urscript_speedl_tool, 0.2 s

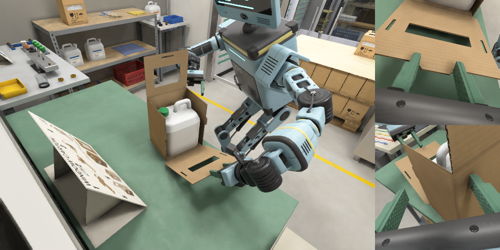R 39 493 854, 0 31 -95, -100 -1 -1, 91. L 139 587 488, -40 68 62, 84 0 55, 49. Base. Camera 1503, 3 63 78, 100 -4 0

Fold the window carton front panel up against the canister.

speedl(in_tool([0.000, 0.000, 0.000, 0.00, 0.00, 0.00]), a=5) # right
rq_move(46) # right
speedl(in_tool([0.194, 0.001, -0.036, -0.02, 0.35, 0.02]), a=5) # left
rq_move(165) # left
set_base([0.000, 0.000, 0.00])
